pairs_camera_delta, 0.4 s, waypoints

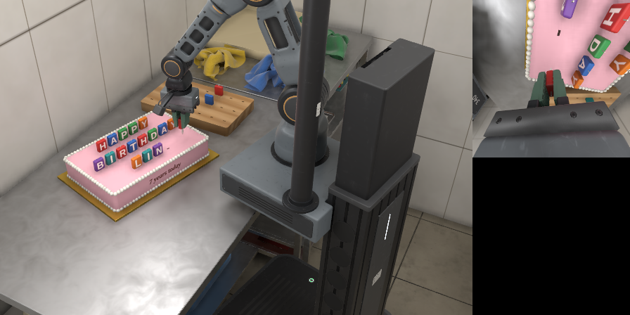R -155 -104 1690, 0 79 62, -95 -19 25, 11. Base. Camera 1082, 0 -79 -61

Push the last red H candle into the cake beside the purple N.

position x=-38 y=+32 z=-30 rotation rx=-0.5 ry=+19.4 rz=+15.4 grip=-11 | base forward=+0 left=+0 turn_left=+0.0
